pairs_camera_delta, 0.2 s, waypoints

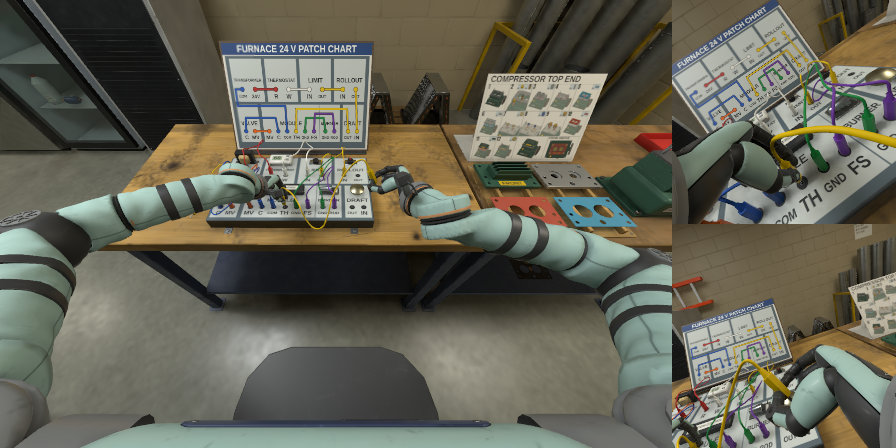R 80 -101 510, -77 -7 64, 50 -70 52, 3, tips 15 27 90, 15 47 92, 5 37 53. L -161 -79 683, 25 52 82, 0 84 -54, 3, tips 13 -31 104, 20 -45 105, 4 -49 105. Base. Head 0 49. Camera 586, 0 -59 -80

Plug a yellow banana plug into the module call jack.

R: position x=+0 y=-1 z=+0 rotation rx=+0.1 ry=+0.4 rz=+0.3 grip=-3 thumb thumb_x=+1 thumb_y=+7 thumb_z=-3 index index_x=+1 index_y=-6 index_z=-3 middle middle_x=+0 middle_y=+0 middle_z=+0 | L: position x=+0 y=+3 z=+4 rotation rx=+0.4 ry=+0.0 rz=+0.0 grip=-3 thumb thumb_x=+0 thumb_y=-15 thumb_z=-5 index index_x=-2 index_y=+6 index_z=-3 middle middle_x=+0 middle_y=+9 middle_z=-4 | base forward=-1 left=+0 turn_left=+0.0 | head pan=+0.1 tilt=-0.1
